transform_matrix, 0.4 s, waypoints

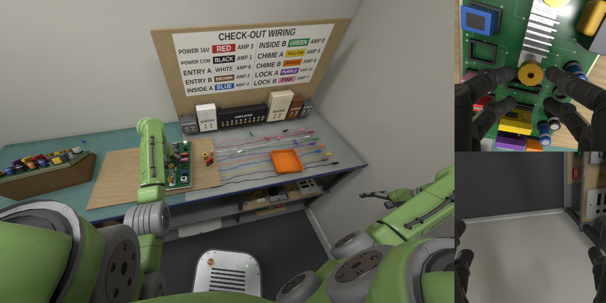R 319 -543 126, 0 0 -100, 98 20 0, 126, tips 18 -74 147, 18 74 147, -18 74 147, -18 -74 147. L 504 325 80, 9 5 -99, -46 89 0, 30, tips 19 23 146, 18 -23 147, -18 -23 146, -18 23 146. Base. Camera 108 6 707, 62 5 -79, 9 -100 0
right matrix: -0.204 0.979 0.001 0.319 0.979 0.204 0.001 -0.543 0.001 0.001 -1.000 0.126; gripper: 0.126; thumb: 0.018 -0.074 0.147; index: 0.018 0.074 0.147; middle: -0.018 0.074 0.147; ring: -0.018 -0.074 0.147
left matrix: -0.884 -0.459 0.090 0.504 -0.457 0.888 0.047 0.325 -0.101 0.000 -0.995 0.080; gripper: 0.030; thumb: 0.019 0.023 0.146; index: 0.018 -0.023 0.147; middle: -0.018 -0.023 0.146; ring: -0.018 0.023 0.146
base: 0.000 0.000 0.000

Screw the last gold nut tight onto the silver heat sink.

right matrix: -0.204 0.979 0.001 0.319 0.979 0.204 0.002 -0.543 0.002 0.001 -1.000 0.126
left matrix: -0.167 -0.986 0.014 0.491 -0.982 0.168 0.087 0.334 -0.088 0.000 -0.996 0.079; thumb: 0.019 0.022 0.146
